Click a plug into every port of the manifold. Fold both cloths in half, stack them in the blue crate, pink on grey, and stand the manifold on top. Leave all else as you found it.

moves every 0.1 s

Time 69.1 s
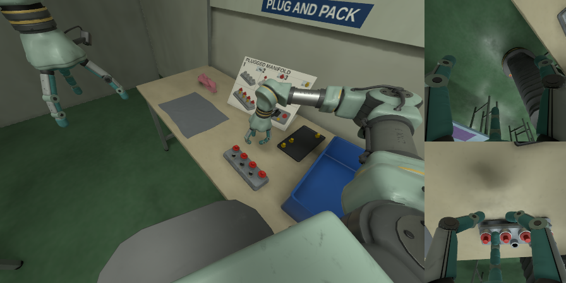C548 R547627366501600504499504400043t500470646i525515647m475515646e604556324 L420555333500600500594500534142t500582647i571459647m429459647e388511271 E480548

R554501508499499500500
R554504508499499500500
R553509508
R552513508499499500500
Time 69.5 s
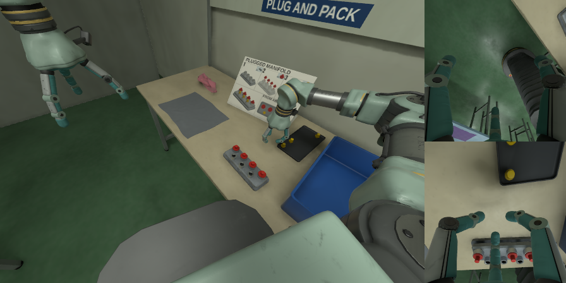C548 R570630370500600502500502400044t500470646i526515647m474515647e613556316 L420555333500600500594500534142t500582647i571459647m429459647e388511271 E480548

R549517508499499500500
R546518507
R537517505499500500500
R528513504
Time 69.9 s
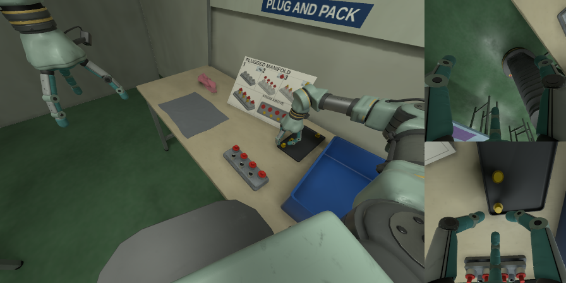C548 R587637373500600500501500400044t500470646i526515647m474515647e617558312 L420555333500600500594500534142t500582647i571459647m429459647e387511271 E480548

R515507502
R506501500
hold
hold
hold
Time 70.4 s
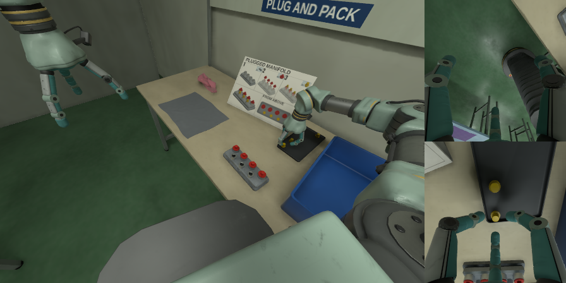C548 R590638374500600500501500400044t500470646i526515647m474515647e617559311 L420555333500600500594500534142t500582647i571459647m429459647e387511271 E480548

hold
hold
hold
R498498498
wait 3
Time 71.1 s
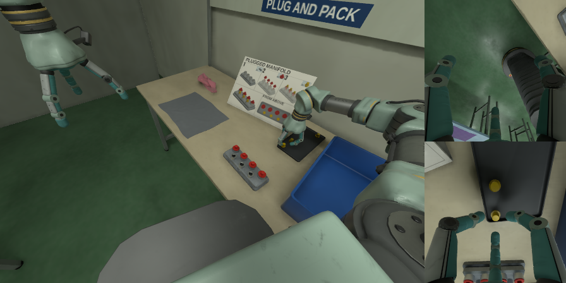C548 R589638374500600500501500400044t500470646i526515647m474515647e617559311 L420555333500600500594500534142t500582647i571459647m429459647e388511271 E480548

R500505499t500504500i496498500m503498500
R500511499t500511500i489494500m510494500
R500514499t500511500i489494500m510494500
R500511499t500511500i489494500m511494500e494502507
